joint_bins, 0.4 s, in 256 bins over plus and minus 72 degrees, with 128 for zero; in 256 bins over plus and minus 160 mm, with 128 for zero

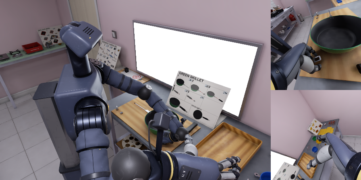R joints -2 57 71 123 85 -94 81, 371 -467 570, 64 67 -38, 68 -72 -12, 96, tips 15 -12 123, 21 106 124, 4 106 125, -13 107 122, -28 104 102. L joints 60 -5 -102 53 71 -107 -146, 451 57 35, 21 27 -94, 78 -62 0, 22, tips 15 -21 124, 16 -73 126, 6 -43 74, -10 -40 67, -22 -39 60. Torso joints 815. Camera 157 -747 949, 12 84 -53, 98 -19 -7

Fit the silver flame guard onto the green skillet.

128 128 128 128 128 128 128 255 128 128 128 128 128 128 128 128 128 128 128 128 128 128 128 127 127 128 127 128 129 127 57 128 126 128 128 130 128 128 128 128 128 128 128 128 128 128 128
